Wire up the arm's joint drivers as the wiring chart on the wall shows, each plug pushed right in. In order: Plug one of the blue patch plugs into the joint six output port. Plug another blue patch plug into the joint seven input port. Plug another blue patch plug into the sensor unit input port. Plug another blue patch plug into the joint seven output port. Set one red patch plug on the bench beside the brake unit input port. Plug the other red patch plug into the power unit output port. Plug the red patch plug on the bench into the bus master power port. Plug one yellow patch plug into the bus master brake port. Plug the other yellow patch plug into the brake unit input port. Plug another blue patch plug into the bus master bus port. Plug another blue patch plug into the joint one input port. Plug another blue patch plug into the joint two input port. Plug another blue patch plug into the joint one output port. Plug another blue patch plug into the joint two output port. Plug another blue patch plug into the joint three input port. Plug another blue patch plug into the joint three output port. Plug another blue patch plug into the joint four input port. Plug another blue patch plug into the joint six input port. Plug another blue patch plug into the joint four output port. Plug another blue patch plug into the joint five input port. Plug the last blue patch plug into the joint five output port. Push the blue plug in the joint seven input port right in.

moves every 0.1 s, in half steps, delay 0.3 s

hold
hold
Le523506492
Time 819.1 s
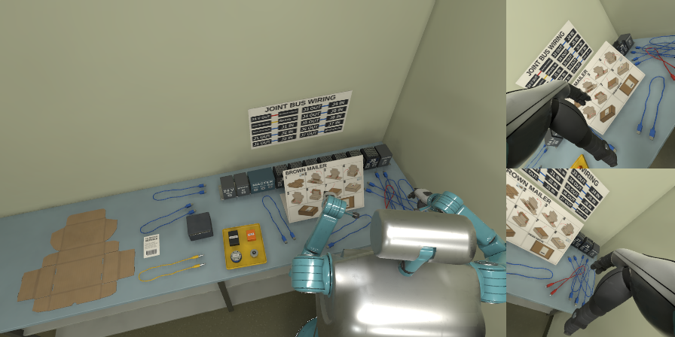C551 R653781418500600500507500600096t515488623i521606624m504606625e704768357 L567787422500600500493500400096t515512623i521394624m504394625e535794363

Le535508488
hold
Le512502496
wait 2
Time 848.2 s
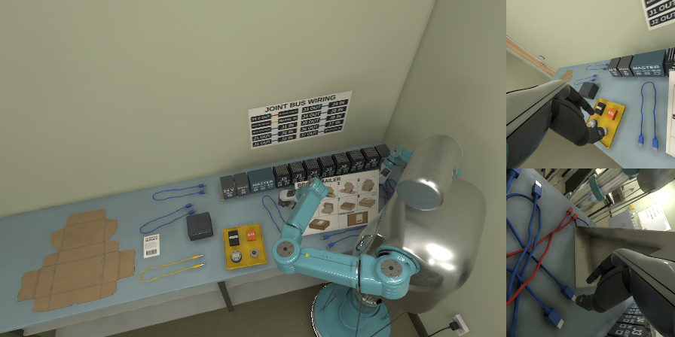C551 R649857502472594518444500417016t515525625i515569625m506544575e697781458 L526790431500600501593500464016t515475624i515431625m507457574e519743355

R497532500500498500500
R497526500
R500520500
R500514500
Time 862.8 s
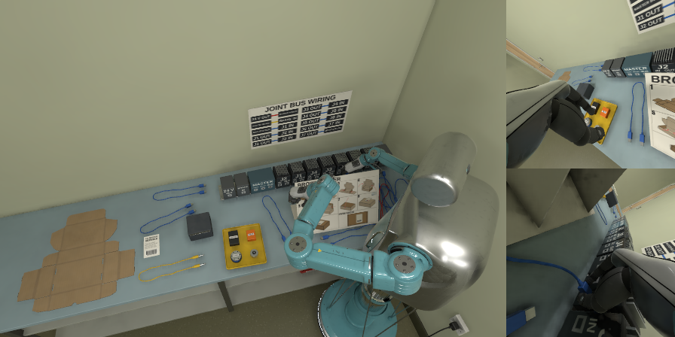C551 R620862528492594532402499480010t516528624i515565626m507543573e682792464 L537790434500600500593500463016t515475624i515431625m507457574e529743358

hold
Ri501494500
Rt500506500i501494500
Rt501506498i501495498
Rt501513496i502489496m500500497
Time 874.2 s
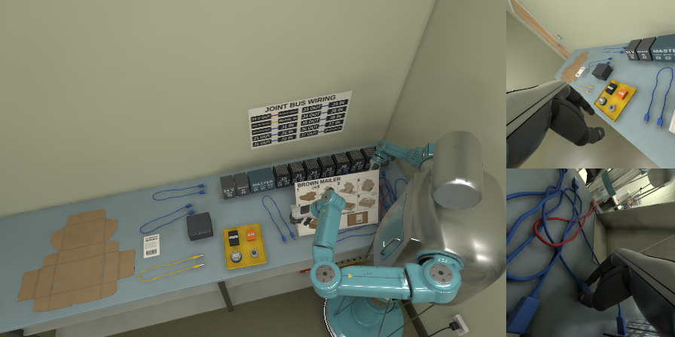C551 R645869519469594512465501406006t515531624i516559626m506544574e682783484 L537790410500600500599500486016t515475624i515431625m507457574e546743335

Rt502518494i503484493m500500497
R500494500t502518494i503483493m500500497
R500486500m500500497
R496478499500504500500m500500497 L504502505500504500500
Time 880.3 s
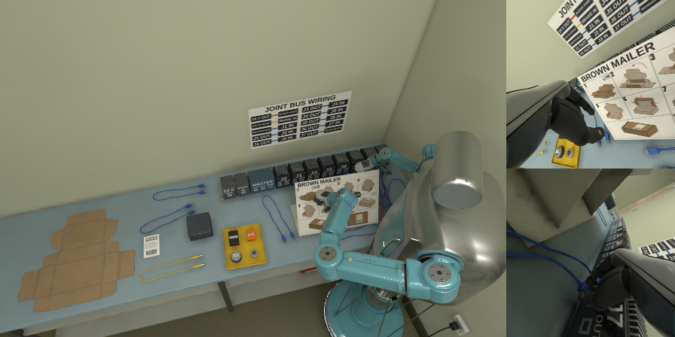C551 R633861527489594532402495480003t516533624i518558625m506545563e693790462 L566806439501600500562500422016t515475624i515431625m507457574e552749352

R499500504t503517494
R499500509
R499500509
R499500509
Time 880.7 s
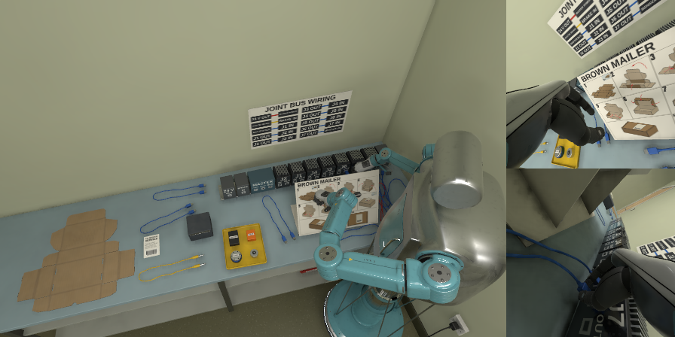C551 R632862528488594532402494481003t516533624i518558625m506545563e692791462 L566806439501600500562500422016t515475624i515431625m507457574e552749352

R499500509503500500500
R499500509
hold
hold
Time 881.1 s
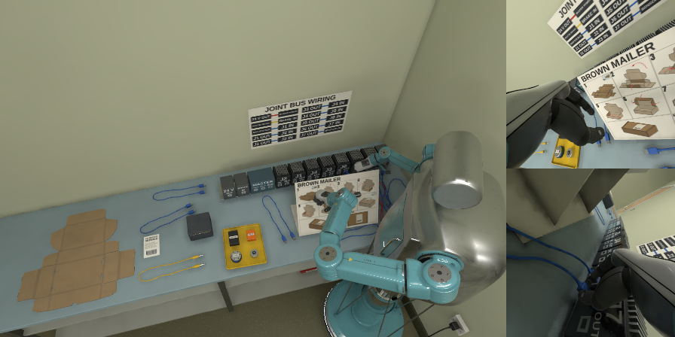C551 R632862529488594532402494481003t518534624i518558625m506545563e692790463 L566806439501600500562500422016t515475624i515431625m507457574e552749352

hold
Rt502526489i503473487
Rt503537480i506462477
R499500509t504538480
R499498512t504538480i508462476
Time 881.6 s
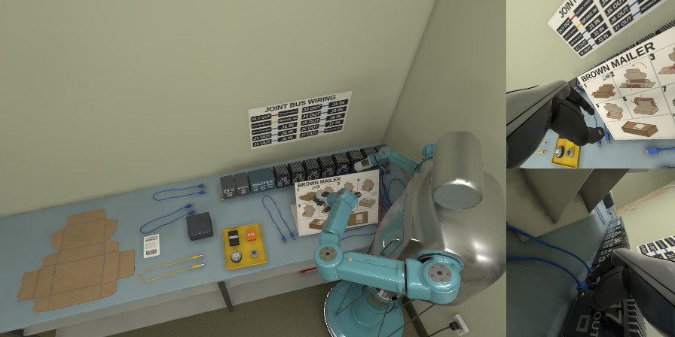C551 R632862529488594533402494481003t518533624i518558625m506545563e691790464 L566806439501600500562500422016t515475624i515431625m507457574e552749351

R501498516
R502498518502502501500i508461476
R502498521
R502496526
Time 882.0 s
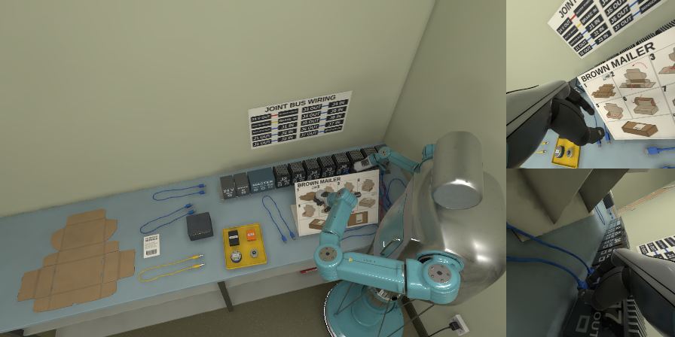C551 R632862530488594533402494481002t518534623i516558625m506545563e691790464 L566806439501600500562500422016t515475624i515431625m507457574e552749351

R502496528504502501500
R502498528t501536481
hold
hold
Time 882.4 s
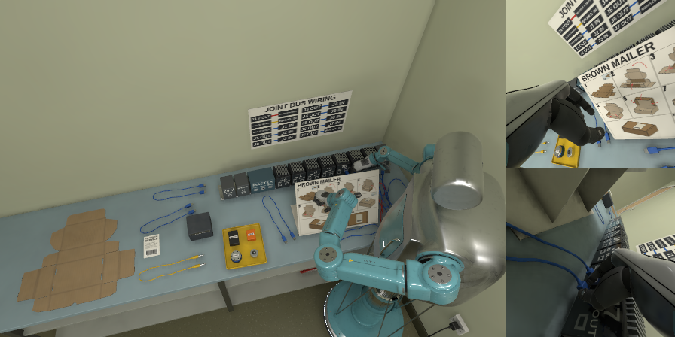C551 R632861531487594532402494481002t520535623i516558625m506545563e690790465 L566805438501600500562500422016t515475624i515431625m507457574e552749351

R500502507501502498500t501536480
R498502499500500500500
R498502499
hold
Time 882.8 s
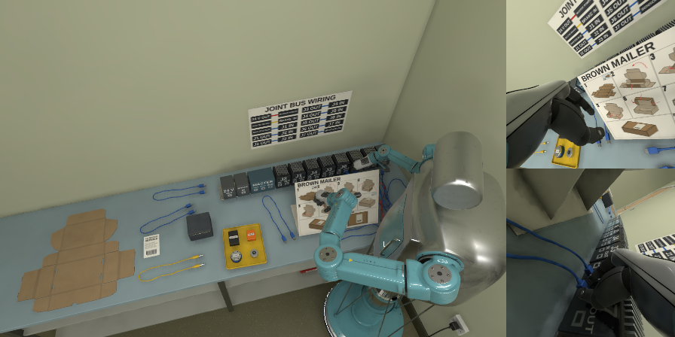C551 R632861532487594533402493481002t521535623i516559625m506545563e690790466 L566806438501600500562500422016t515475624i515431625m507457574e552749351

hold
Rt501529487i506469484
Rt500510497i502489496
Rt500499500i500501500
Rt500499500i500501500
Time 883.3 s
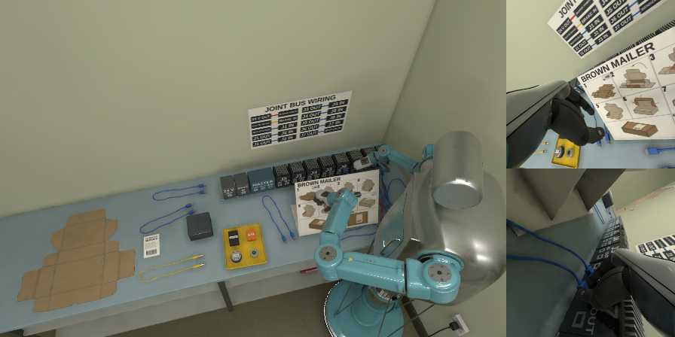C551 R632861532487594533402494480002t519535623i516558625m506545563e690790466 L566806439501600500562500422016t515475624i515431625m507457574e552749352

Rt500499500i500502500
Rt500499500i500502500
Rt499495500i499506500m500500502
Rt497493500i499506500m500501504
Rt496494500m500499506
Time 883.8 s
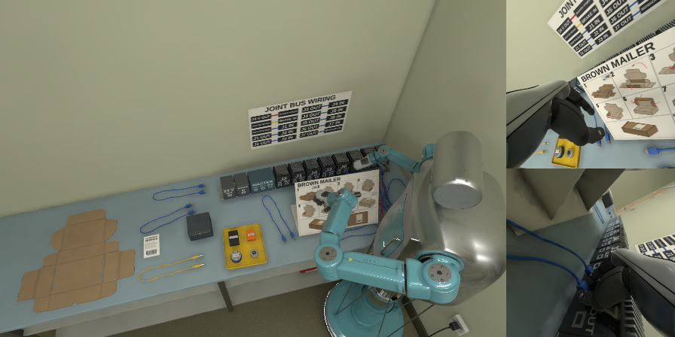C551 R631861532487594533402494481006t520532624i516561626m506545563e690790466 L566806439501600500562500422016t515475624i515431625m507457574e552749352

Rt497498501m500497506
Rm500499506
R501496498m500500505
R501488496t499501500m500500502
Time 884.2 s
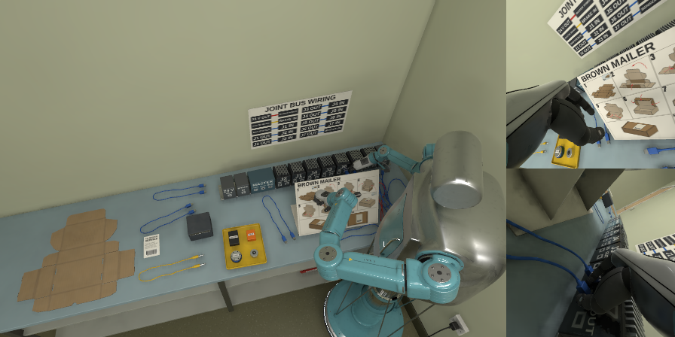C551 R631861532487594533402493481015t517526624i515567626m506545568e690790466 L566806439501600500562500422016t515475624i515431625m507457574e552749352

R500478493498500499500m500500502
R499468492498496499500
R494456491494488498500
R486446488488478496500
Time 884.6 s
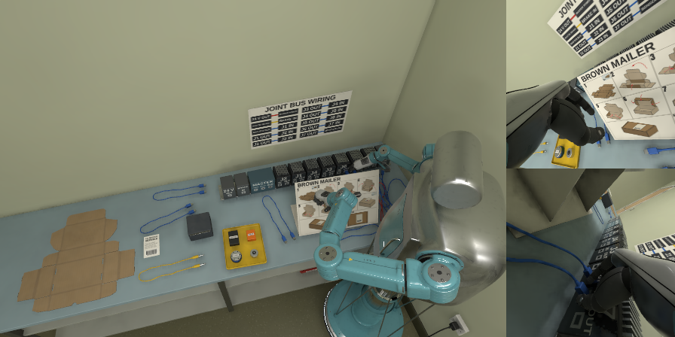C551 R631860531487594533402494481014t516526625i515567626m507543573e691790465 L566806439501600500562500422016t515475624i515431625m507457574e552749352

R478440487482468495500
R469438488476458493500
R462434488472450488500
R459434488472448485500
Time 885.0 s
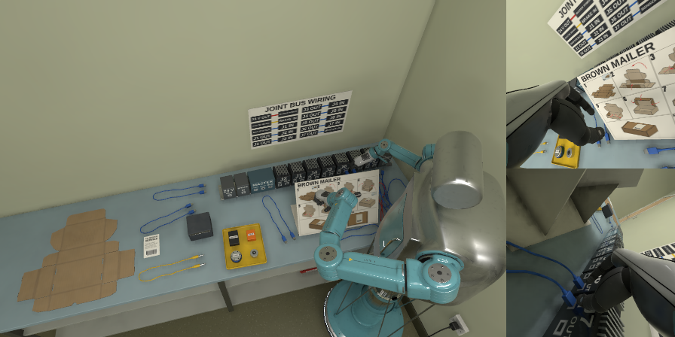C551 R629850529486596526405494470014t515527625i515567626m507543574e695787468 L566806439501600500562500422016t515475624i515431625m507457574e552749352

R464440489477452484500
R470450491480458486500
R477462494485470490500
R485476497491482491500
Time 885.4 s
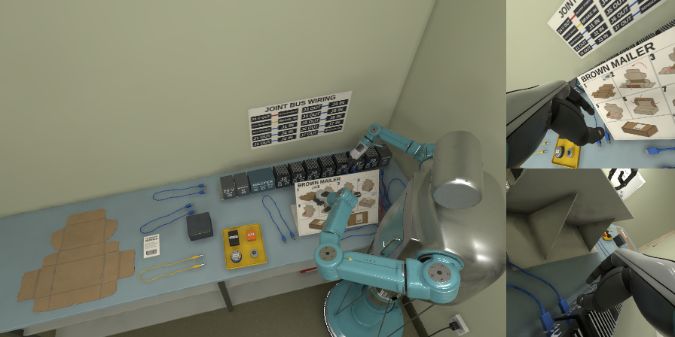C551 R622836525491600503421494439014t515527625i515567626m507543574e688779485 L566806439500600500562500422016t515475624i515431625m507457574e552749352

R492488497496490495500
hold
hold
hold
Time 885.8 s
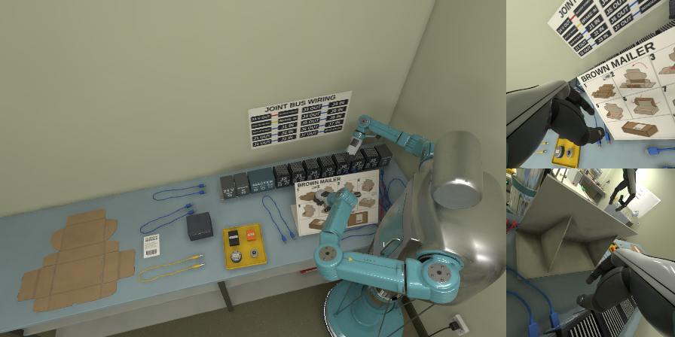C551 R618829523499600493434494425014t515527625i515567626m507543574e678773495 L566806439500600500562500422016t515475624i515431625m507457574e552749352

B501501497
B502503489
B502504483
B501503487
hold
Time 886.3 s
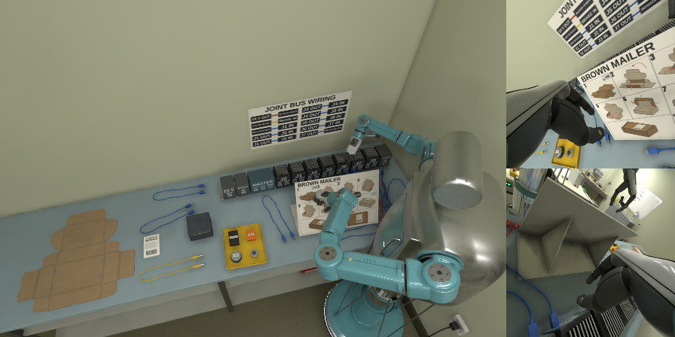C551 R618829523499600493434494425014t515527625i515567626m507543574e678773495 L566806439500600500562500421016t515475624i515431625m507457574e552749352

hold
hold
hold
hold
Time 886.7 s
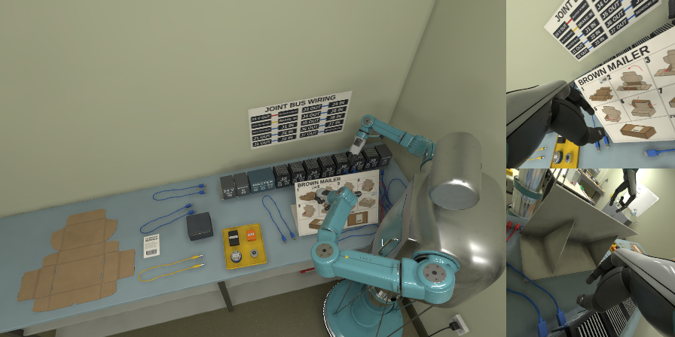C551 R622829523499600493431494428014t515527625i515567626m507543574e681773493 L567806441501600500559500419016t515475624i515431625m507457574e550749354

R507504500498492499500
R519512501498484496500
R533520501496472492500
R545528502495460489500
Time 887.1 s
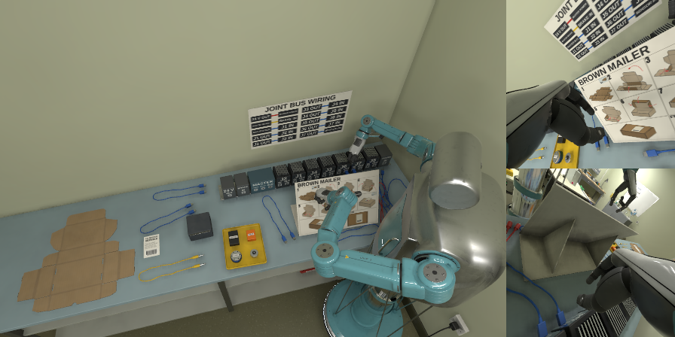C551 R622829523499600493432494427014t515527625i515567626m507543574e681773493 L567806441501600500559500419016t515475624i515431625m507457574e550749354

R555534502495450487500
R563538501494444484500
R569540500497440480500
R569540500499440480500
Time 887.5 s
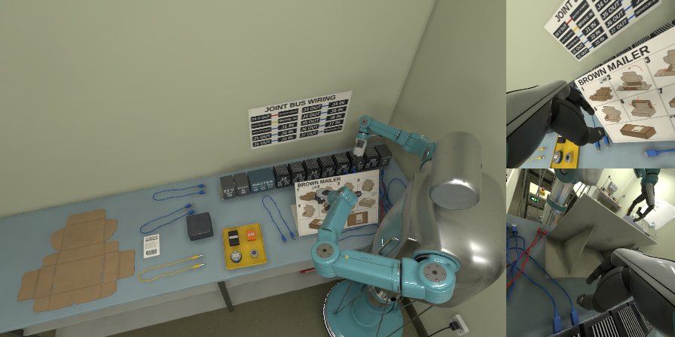C551 R631834523507599490451495413014t515527625i515567626m507543574e676771496 L567806441500600500559500419016t515475624i515431625m507457574e550749354

R569542500501440481500
R570542498503440482500
R568542497505440482500
R568542497507440483500
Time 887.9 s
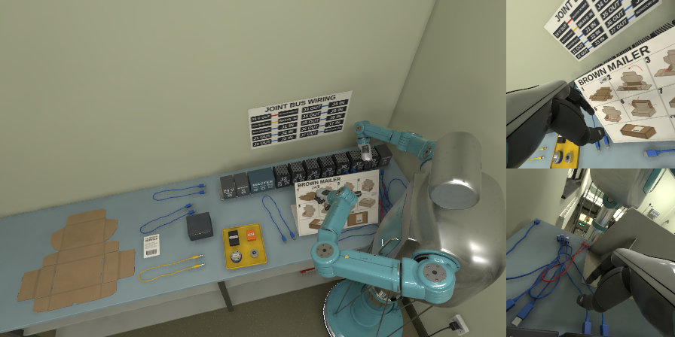C551 R646843524523597495492497400014t515527625i515567626m507543574e668770498 L567806441500600500559500419016t515475624i515431625m507457574e550749354

R567540496509440484500
R564538496510440485500
R554532496508440489500
R540524496507440493500
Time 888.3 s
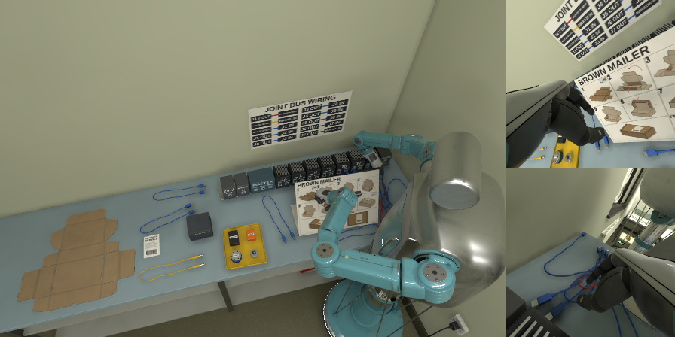C551 R661852524534593512536499407014t515527625i515567626m507543574e671772496 L567806441501600500559500419016t515475624i515431625m507457574e550749354

R523516495504440498500
R512510496501440498500
R507506497500446500500
R503504500500454500500
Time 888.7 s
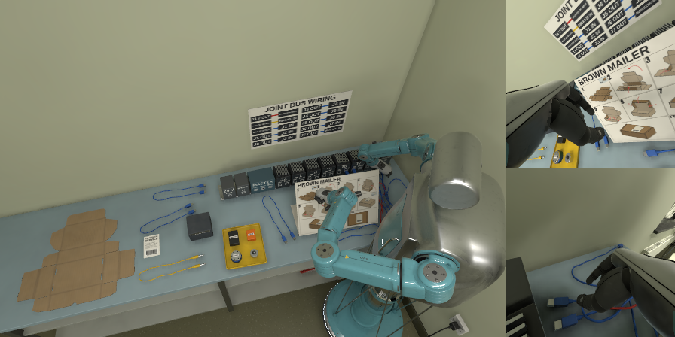C551 R671858524530589533573500432014t515527625i515567626m507543574e680772495 L567806441501600500559500419016t515475624i515431625m507457574e550749354

R503502500500466500500
R501502498500478500500
hold
R500500500500498500500
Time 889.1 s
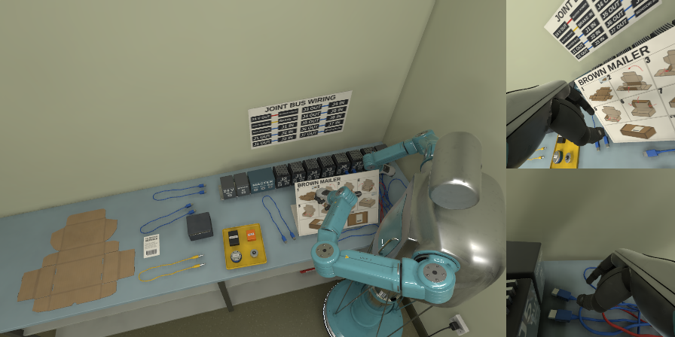C551 R672859524516589542593500464014t515527625i515567626m507543574e685768496 L567806441501600500559500419016t515475624i515431625m507457574e550749354

hold
hold
R501504508
R505510518
R508518530
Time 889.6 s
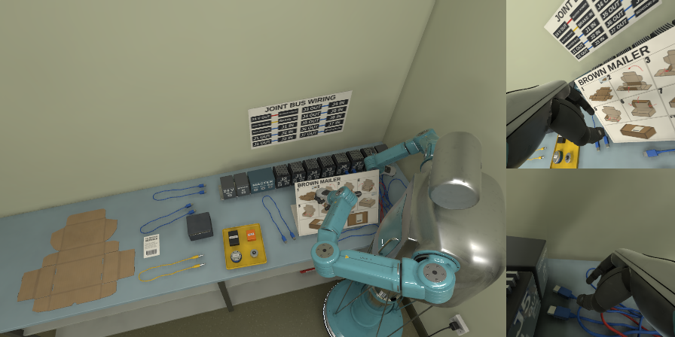C551 R672859524513589543596500471014t515527625i515567626m507543574e687767496 L567806441501600500559500419016t515475624i515431625m507457574e550749354

R509524536
R508528530
R505528521
R502524511
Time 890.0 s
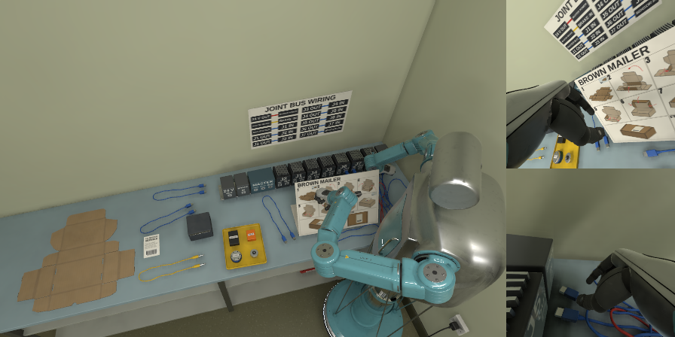C551 R674862529514589543596500470014t515527625i515567626m507543574e685768495 L567806441501600500559500419016t515475624i515431625m507457574e550749354

R500520503
R500516500
R500512500
R500506500
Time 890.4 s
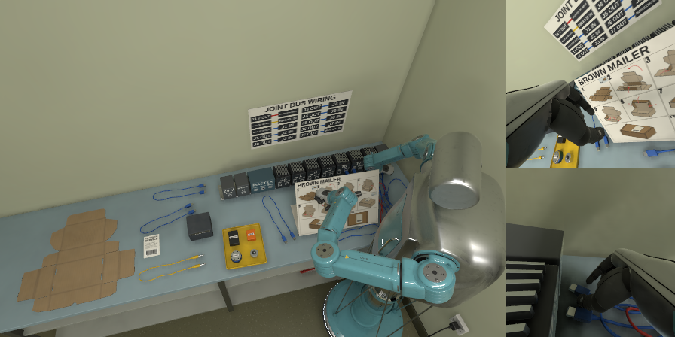C551 R674868533514589543596500470014t515527625i515567626m507543574e682772493 L567806441501600500559500419016t515475624i515431625m507457574e550749354

hold
hold
hold
Rt500505500i500494500
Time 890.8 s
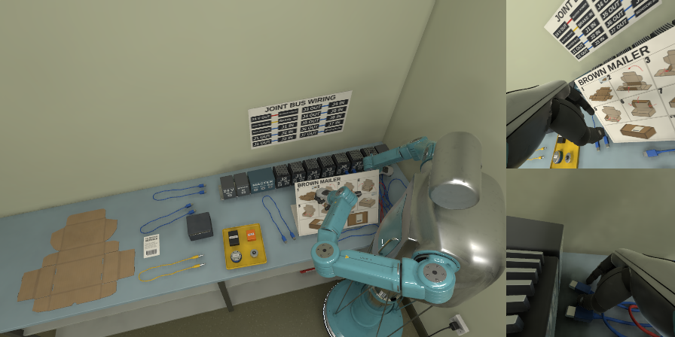C551 R674870532513589543596500471014t515527625i515567626m507543574e680774492 L567806441501600500559500419016t515475624i515431625m507457574e550749354

hold
Rt500505500i500494500
Rt500505500i501493500
Rt500505500i501494500
Rt500501499i500498499
Rt500507497i501492497m500500499
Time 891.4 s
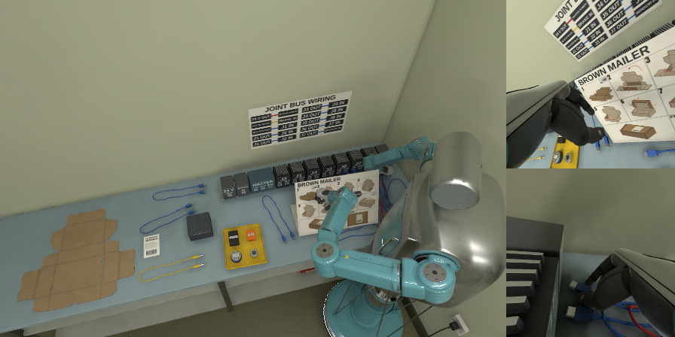C551 R675870532513589543596500471007t515531625i515562626m507543574e680774492 L567806441501600500559500419016t515475624i515431625m507457574e550749354

Rt501514495i502486494m500500497
Rt502519494i503482493
Rt502518494m500500497
R500498500m500500497
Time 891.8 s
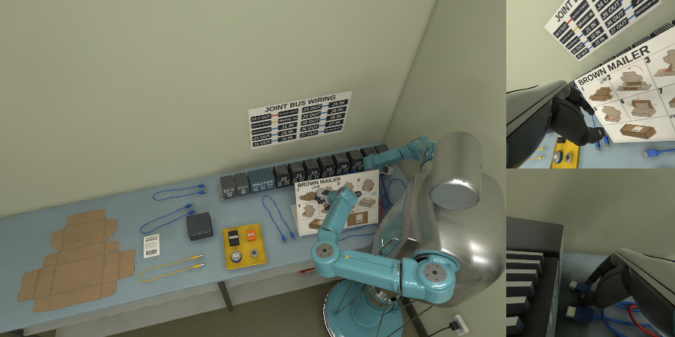C551 R675870532513589543596500471005t515532624i516560626m507544574e680774492 L567806441501600500559500419016t515475624i515431625m507457574e550749354

R500494500m500500497
R501486498m500500497
R502478497499500502500
R502474497m500500497
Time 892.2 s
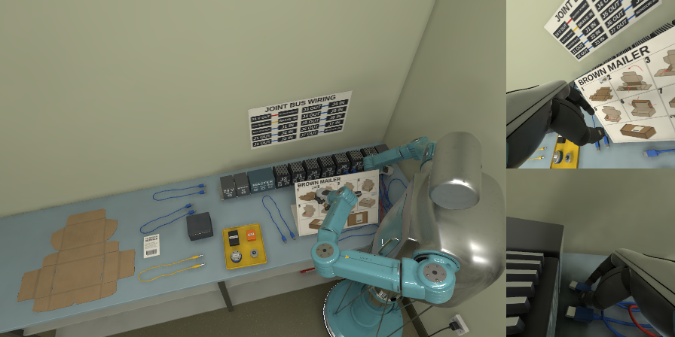C551 R675869533513589543596500471003t515533624i516558625m507544570e680774492 L567806441501600500559500419016t515475624i515431625m507457574e550749354

R505474493497502500500
R506478492494502501500
R506486492m500500497
R505492493497500500500
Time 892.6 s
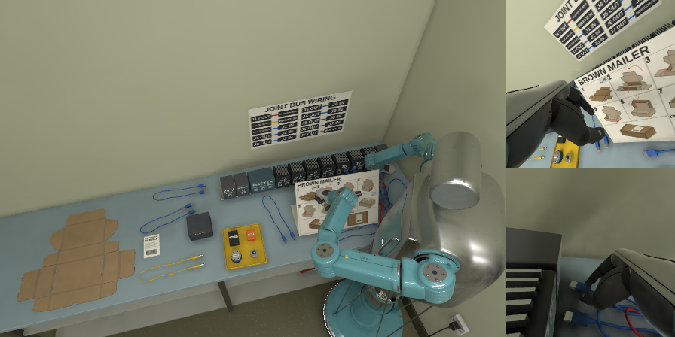C551 R675865532513590543596500471003t515533624i516558625m507544567e683771494 L567806441501600500559500419016t515475624i515431625m507457574e550749354

hold
Rm500501499
hold
hold
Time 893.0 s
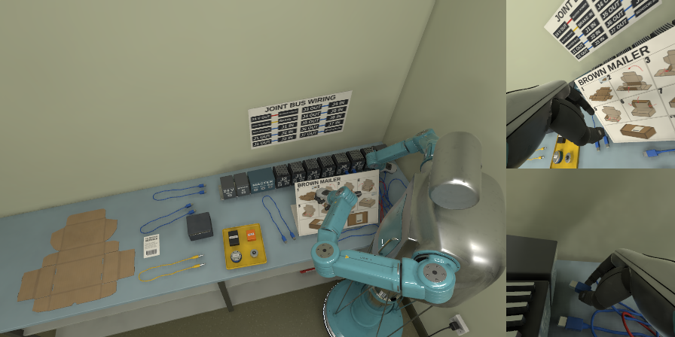C551 R676862530513591540595500470003t515533624i516559625m507544564e686767496 L567806441501600500559500419016t515475624i515431625m507457574e550749354

hold
hold
hold
R501500498 B500500501
R504500498500502500500 B498499504
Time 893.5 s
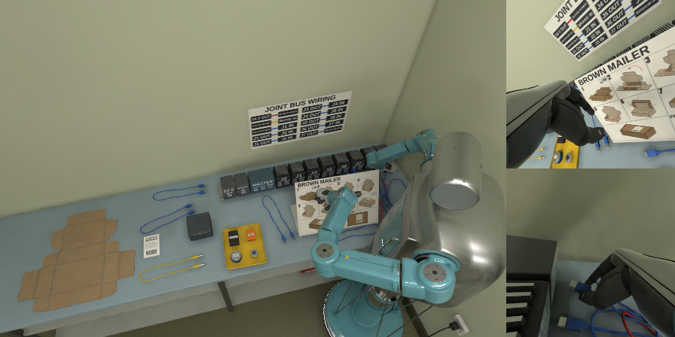C551 R676862530513591540595500470003t515533624i516559625m507545563e686767496 L567806441501600500559500419016t515475624i515431625m507457574e550749354

R508500496500504500500 B496498508
R515500493499506502500 B495497512
R517500490499506502500 B493496515
R517500490500508500500 B492495517
R520500489500508500500 B491495519
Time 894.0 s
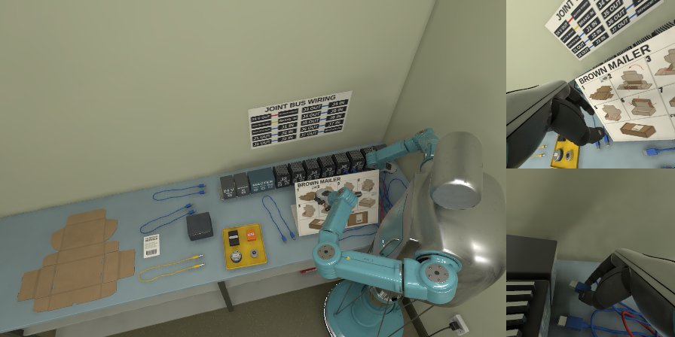C551 R676862530513591540595500470003t515533624i516559625m507545563e686767497 L567806440501600500561500420016t515475624i515431625m507457574e552749353

R522500489500508500500 B491495520
R521500488498508499500 B491495520
R521500488498508499500 B491495519
R520500489500508500500 B492495518
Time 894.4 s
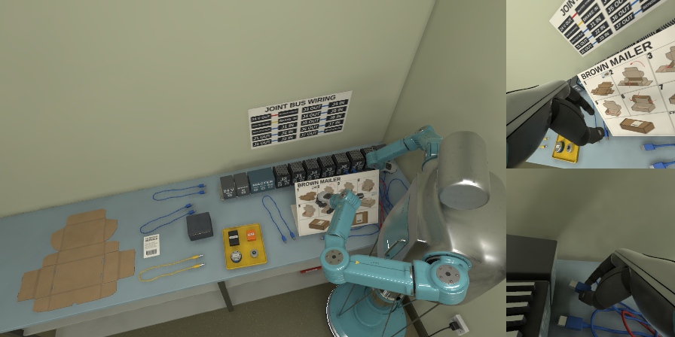C551 R676862530512591540595501470003t515533624i516559625m507545563e685765499 L568806436501600500565500424016t515475624i515431625m507457574e557749349

R516500492500506500500 B493496515
R512500494500506500500 B495497512
R506500495 B496498508
R502500497 B498499504
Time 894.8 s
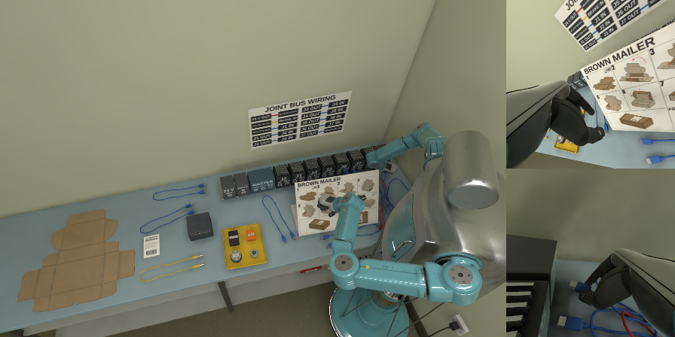C551 R676862530512591540595500470003t515533624i516559625m507545563e685764503 L569806432501600500569500428016t515475624i515431625m507457574e564749344

R503500500
hold
hold
hold
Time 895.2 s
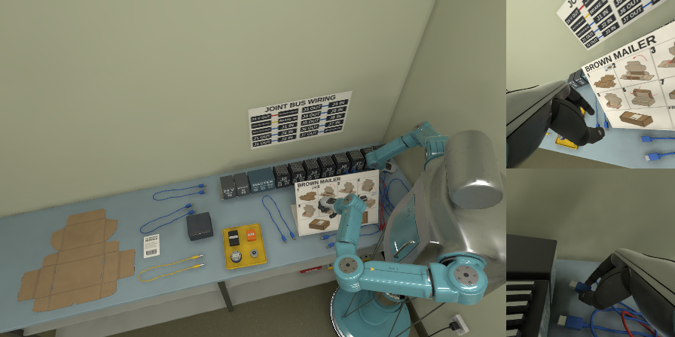C551 R676862530512591540595500470003t515533624i516559625m507545563e684763504 L570806430500600500571500429016t515475624i515431625m507457574e567749342

hold
hold
R498488499t503518494
R494474498
R481466496497500500500
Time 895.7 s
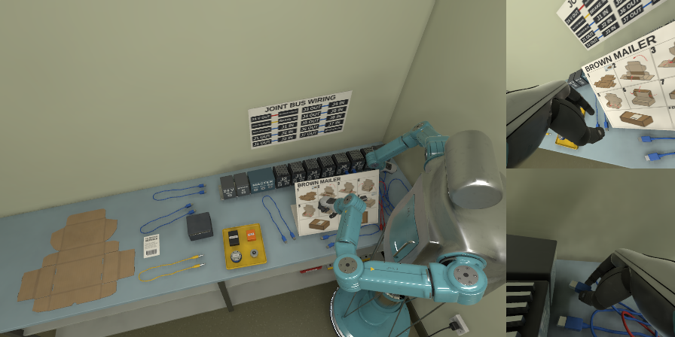C551 R676862530512591540595500470003t515533624i516559625m507545563e684763504 L570806430500600500571500429016t515475624i515431625m507457574e566749342

R464464492
R439466486494500501500
R418474481493500503500
R402484475490500503500
